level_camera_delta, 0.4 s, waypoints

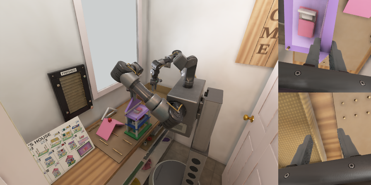R 159 683 1321, 0 100 0, -58 0 -81, 48. L -56 595 979, 0 100 1, -81 -1 59, 18. Base. Camera 924, -1 48 88, 100 1 0

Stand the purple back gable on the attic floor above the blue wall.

R500500500 L499510500500500500491 B500500500
